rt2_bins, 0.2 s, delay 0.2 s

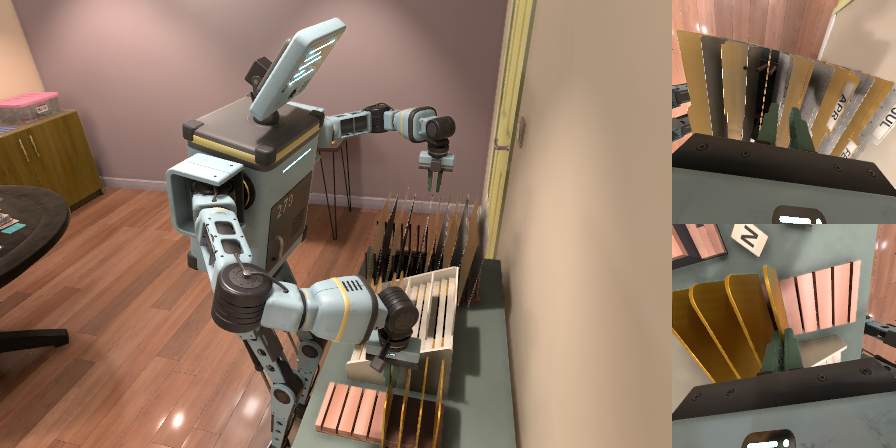R 479 -333 892, -4 -1 -100, -99 -11 4, 4. L 437 373 1045, -4 0 -100, 100 9 -4, 17. Base. Camera 647 -995 1686, -34 80 -49, 93 36 -5

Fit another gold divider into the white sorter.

0 128 128 137 128 128 128 255 128 128 128 128 128 128 216 128 128 128
